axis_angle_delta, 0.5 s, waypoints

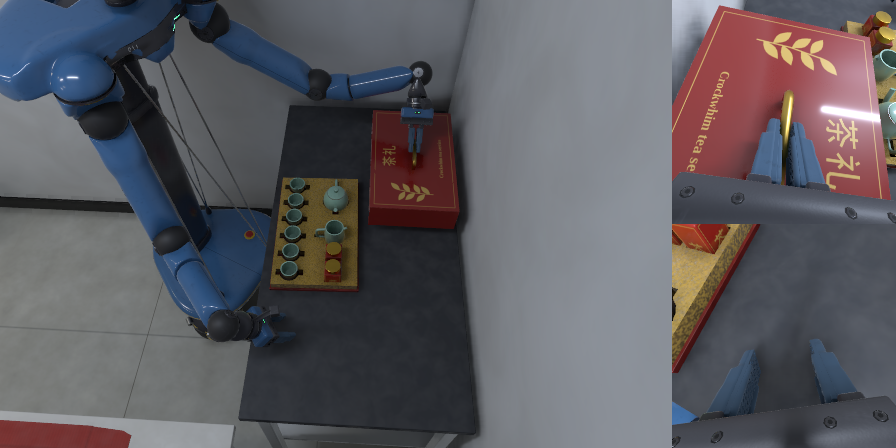R 621 -331 39, 35 54 -77, 83 -55 0, 53. L 709 318 177, 29 -64 -71, -91 -41 0, 11. Base. Camera 1003 -731 1313, -27 50 -82, 88 47 -1

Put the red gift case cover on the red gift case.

right position: -0.1 0.0 0.1
left position: -4.9 -8.5 6.5; rotation: -0.32 -0.46 0.83 0.7; gripper: 0.0
base: 0.0 0.0 0.0
